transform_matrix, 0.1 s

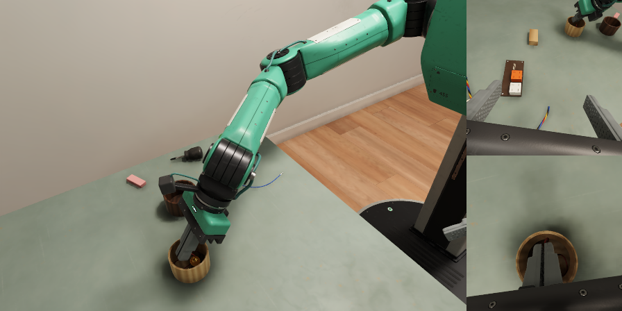R 873 -125 58, 53 -5 -84, -11 -99 -1, 2. L 607 231 202, 63 -51 -59, -63 -77 -1, 110. Camera 995 279 618, -41 -66 -63, -83 56 -5
right matrix: 0.839 -0.106 0.534 0.873 -0.093 -0.994 -0.052 -0.125 0.537 -0.006 -0.844 0.058; gripper: 0.002
left matrix: 0.451 -0.634 0.628 0.607 -0.383 -0.773 -0.506 0.231 0.806 -0.012 -0.592 0.202; gripper: 0.110

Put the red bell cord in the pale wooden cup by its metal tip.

right matrix: 0.840 -0.106 0.532 0.873 -0.093 -0.994 -0.052 -0.125 0.535 -0.006 -0.845 0.058; gripper: 0.014
left matrix: 0.451 -0.634 0.628 0.607 -0.383 -0.773 -0.505 0.231 0.806 -0.013 -0.591 0.202
